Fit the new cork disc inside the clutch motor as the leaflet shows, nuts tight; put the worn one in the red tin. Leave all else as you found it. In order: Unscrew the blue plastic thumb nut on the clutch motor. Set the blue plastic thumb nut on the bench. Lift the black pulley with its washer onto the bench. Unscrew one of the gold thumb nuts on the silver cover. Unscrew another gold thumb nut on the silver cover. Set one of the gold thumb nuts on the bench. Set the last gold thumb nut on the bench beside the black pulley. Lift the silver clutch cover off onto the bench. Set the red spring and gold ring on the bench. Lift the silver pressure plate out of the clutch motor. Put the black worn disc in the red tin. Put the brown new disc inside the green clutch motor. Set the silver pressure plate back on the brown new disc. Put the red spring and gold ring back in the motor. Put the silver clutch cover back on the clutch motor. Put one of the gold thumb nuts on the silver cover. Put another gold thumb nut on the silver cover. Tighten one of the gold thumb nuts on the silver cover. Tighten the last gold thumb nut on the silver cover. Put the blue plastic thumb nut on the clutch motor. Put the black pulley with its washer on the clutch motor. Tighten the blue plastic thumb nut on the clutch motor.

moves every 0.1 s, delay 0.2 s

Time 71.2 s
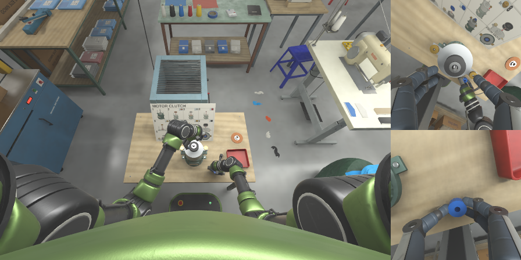C563 R532764305500600500597500475023t500481644i512520646m488522646e553653234 L496700331500600500587500550066t500542645i512459647m488459647e443654246 E500563

Rt500513496i500489497m500487496
Rt500512496i500490497m500488496
hold
hold
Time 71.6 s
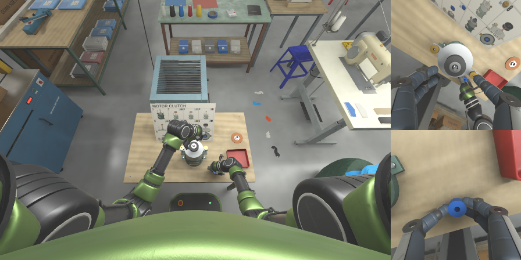C563 R532765305500600500597500474023t500480644i512520646m488522646e553653235 L496700331500600500587500550066t500542645i512459647m488459647e443654246 E500563

R500500499500501500500t500506498i500495498m500494498 L500510499
Rt500501500i500499500m500500501 L500521499501500500500
R500500499500502500500t500499500i500501500m500501500 L499530499
Rt500498500i500503500m500503500 L499532500
